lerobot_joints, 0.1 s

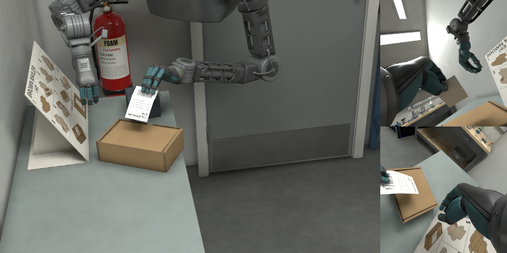R joints 78 16 -68 68 69 -80 7, 641 -28 1021, -19 -16 -97, 74 63 -25, 10, tips 15 34 124, 21 59 125, 4 60 125, -13 61 122. L joints -9 13 -30 122 99 31 -99, 524 95 1009, 92 -4 -38, -38 -2 -93, 0, tips 15 -42 123, 21 -54 125, 4 -53 125, -12 -50 121. Torso joints 351. Base. Camera 2001 1034 1897, -76 -41 -51, -44 90 -5
{"right_j1.pos": 78.0, "right_j2.pos": 15.6, "right_j3.pos": -67.8, "right_j4.pos": 67.6, "right_j5.pos": 68.5, "right_j6.pos": -80.0, "right_j7.pos": 7.4, "right_grip.pos": 11, "right_thumb_x.pos": 15.2, "right_thumb_y.pos": 34.1, "right_thumb_z.pos": 124.3, "right_index_x.pos": 20.9, "right_index_y.pos": 59.1, "right_index_z.pos": 125.2, "right_middle_x.pos": 3.8, "right_middle_y.pos": 59.6, "right_middle_z.pos": 125.2, "right_ring_x.pos": -12.9, "right_ring_y.pos": 61.4, "right_ring_z.pos": 121.5, "left_j1.pos": -8.8, "left_j2.pos": 12.8, "left_j3.pos": -29.8, "left_j4.pos": 122.5, "left_j5.pos": 98.5, "left_j6.pos": 31.1, "left_j7.pos": -99.2, "left_grip.pos": 0, "left_thumb_x.pos": 15.4, "left_thumb_y.pos": -42.0, "left_thumb_z.pos": 123.3, "left_index_x.pos": 20.6, "left_index_y.pos": -53.6, "left_index_z.pos": 124.8, "left_middle_x.pos": 4.5, "left_middle_y.pos": -52.8, "left_middle_z.pos": 124.9, "left_ring_x.pos": -12.1, "left_ring_y.pos": -49.7, "left_ring_z.pos": 121.3, "t1.pos": 350.9, "forward.pos": 0.0, "left.pos": 0.0, "turn_left.pos": 0.0}

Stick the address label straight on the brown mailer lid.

{"right_j1.pos": 78.0, "right_j2.pos": 15.5, "right_j3.pos": -67.8, "right_j4.pos": 67.6, "right_j5.pos": 68.6, "right_j6.pos": -80.1, "right_j7.pos": 7.4, "right_grip.pos": 12, "right_thumb_x.pos": 15.4, "right_thumb_y.pos": 33.6, "right_thumb_z.pos": 124.9, "right_index_x.pos": 20.9, "right_index_y.pos": 59.9, "right_index_z.pos": 125.4, "right_middle_x.pos": 3.8, "right_middle_y.pos": 60.0, "right_middle_z.pos": 125.4, "right_ring_x.pos": -13.0, "right_ring_y.pos": 61.9, "right_ring_z.pos": 121.6, "left_j1.pos": -3.4, "left_j2.pos": 12.9, "left_j3.pos": -31.1, "left_j4.pos": 117.2, "left_j5.pos": 98.3, "left_j6.pos": 35.3, "left_j7.pos": -97.3, "left_grip.pos": 0, "left_thumb_x.pos": 15.6, "left_thumb_y.pos": -49.3, "left_thumb_z.pos": 120.7, "left_index_x.pos": 20.3, "left_index_y.pos": -48.9, "left_index_z.pos": 123.1, "left_middle_x.pos": 4.7, "left_middle_y.pos": -49.2, "left_middle_z.pos": 123.1, "left_ring_x.pos": -12.3, "left_ring_y.pos": -50.0, "left_ring_z.pos": 121.3, "t1.pos": 350.5, "forward.pos": 0.0, "left.pos": 0.1, "turn_left.pos": 0.0}
